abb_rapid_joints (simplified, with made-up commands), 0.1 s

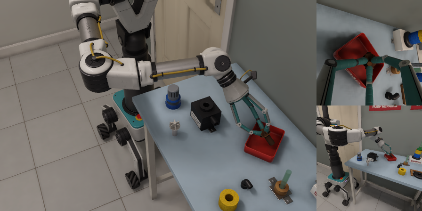R joints 91 22 -86 91 -131 61 -67, 726 106 66, 65 29 -70, 68 -64 36, 7, tips 0 -9 198, 9 5 199, -8 5 198. Torso joints 255. Camera 1184 -535 976, -60 32 -74, 50 86 -3
MoveAbsJ [90.7,22.0,-85.8,90.7,-130.8,61.0,-67.4], v10, fine, tool0;
g_MoveTo 6.7;
Set_thumb [0.0,-9.3,198.1];
Set_index [8.7,5.1,198.6];
Set_middle [-8.4,5.3,198.4];
Set_torso [255.2];

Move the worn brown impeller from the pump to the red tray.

MoveAbsJ [89.7,22.0,-86.3,90.5,-131.8,60.2,-67.0], v80, fine, tool0;
g_MoveTo 13.4;
Set_thumb [0.0,2.7,193.6];
Set_index [-7.3,-5.9,191.1];
Set_middle [7.6,-4.7,190.9];
